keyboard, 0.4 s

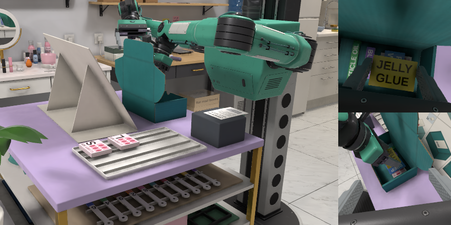R -125 188 1438, 20 62 -76, -97 1 -25, 110. L -72 311 1298, -38 88 -27, -58 0 81, 74. Base. Camera 406, 1 30 95, 100 -3 0

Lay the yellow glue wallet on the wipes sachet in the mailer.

L> a8 f47 s2 x10
